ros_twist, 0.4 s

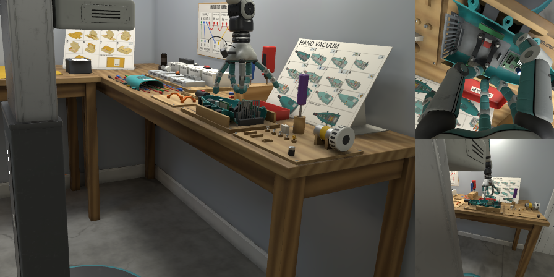R 550 -41 956, 0 -10 -99, 49 87 -9, 18, tips 0 -19 147, 82 -27 147, 11 15 147, -8 11 147, -110 -36 130. Base. Camera -221 -1229 1179, 46 84 -27, 88 -47 4

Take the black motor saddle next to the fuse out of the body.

twist: {linear: {x: 0.000, y: -0.001, z: 0.000}, angular: {x: 0.00, y: 0.00, z: 0.01}}
gripper: {position: 0.021}
thumb: {thumb_x: 0.000, thumb_y: 0.000, thumb_z: 0.000}
index: {index_x: 0.020, index_y: -0.005, index_z: -0.008}
middle: {middle_x: 0.000, middle_y: 0.000, middle_z: 0.000}
ring: {ring_x: -0.009, ring_y: 0.009, ring_z: 0.002}
little: {little_x: 0.000, little_y: 0.000, little_z: 0.000}
cmd_vel: {linear: {x: 0.000, y: 0.000}, angular: {z: 0.000}}
